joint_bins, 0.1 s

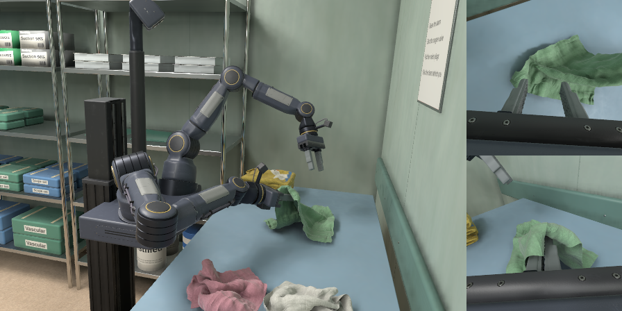R joints -129 -81 -106 121 24 -27 -119, 528 -14 972, 67 70 -24, 73 -69 0, 2. L joints -6 33 -15 78 20 55 -49, 599 192 1030, 29 -44 -85, -55 -81 22, 48. Torso joints 511. Base. Camera 664 -1243 1409, -25 94 -24, 96 27 3

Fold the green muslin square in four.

129 134 128 130 133 130 129 0 121 132 124 124 126 126 144 104 127 128 128 128
